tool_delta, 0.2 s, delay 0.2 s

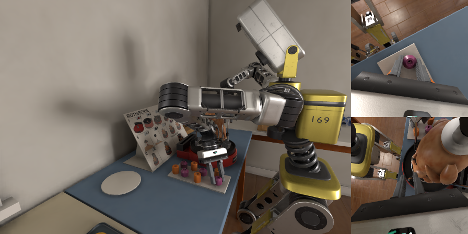R 272 240 850, -8 87 -48, -99 0 16, 20. L 154 405 579, 14 91 -38, -94 0 -35, 33. Base. Camera 435, -1 24 97, 100 3 0

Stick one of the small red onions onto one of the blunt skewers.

R484503451500500500500 L504498438506500487490 B500500500
